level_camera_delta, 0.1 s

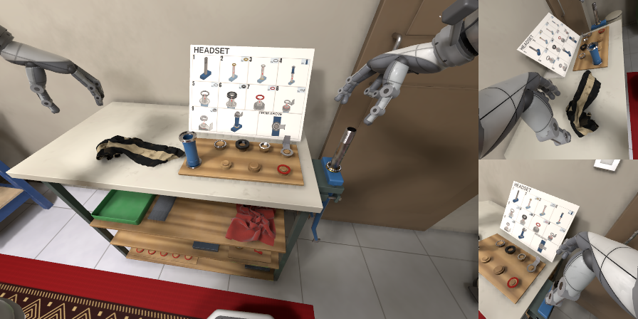R 264 187 388, -37 93 -3, -8 0 100, 86, tips 10 -1 134, 26 103 136, 6 100 135, -11 44 71. L -435 213 458, -1 100 0, -82 0 -57, 81, tips 11 -2 134, 25 -100 136, 7 -100 135, -11 -100 131. Base. Head 5 42. Camera 391, 0 67 74, 100 0 0

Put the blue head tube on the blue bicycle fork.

R438506501501500485486t501507500i500491500m500495500r500500500 L499500500500500500499t500501500i500500500m500500500r500500500 B500500500
